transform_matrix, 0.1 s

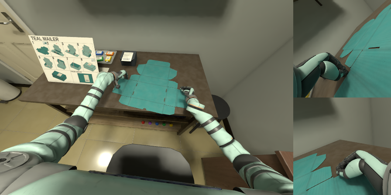R 575 -186 16, 66 58 -48, 66 -75 0, 0, tips 12 35 104, 19 42 105, 4 41 105. L 644 221 11, 34 -17 -92, -82 43 -38, 0, tips 11 -41 102, 18 -37 104, 3 -41 105. Base. Head 6 50. Camera 131 8 558, 54 7 -84, 10 -99 -1
right matrix: 0.358 0.658 0.663 0.575 0.313 -0.753 0.578 -0.186 0.879 0.000 -0.476 0.016; gripper: 0.000; thumb: 0.012 0.035 0.104; index: 0.019 0.042 0.105; middle: 0.004 0.041 0.105
left matrix: -0.464 -0.817 0.342 0.644 -0.886 0.433 -0.169 0.221 -0.010 -0.382 -0.924 0.011; gripper: 0.000; thumb: 0.011 -0.041 0.102; index: 0.018 -0.037 0.104; middle: 0.003 -0.041 0.105
base: 0.000 0.000 0.000
head: 0.102 0.875

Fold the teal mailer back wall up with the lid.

right matrix: 0.303 0.775 0.554 0.552 0.362 -0.631 0.686 -0.192 0.882 -0.007 -0.471 0.015; thumb: 0.013 0.039 0.103; index: 0.018 0.039 0.104; middle: 0.004 0.040 0.104
left matrix: -0.467 -0.818 0.336 0.601 -0.884 0.434 -0.172 0.219 -0.005 -0.378 -0.926 0.009; thumb: 0.014 -0.055 0.094; index: 0.017 -0.028 0.099; middle: 0.004 -0.034 0.101
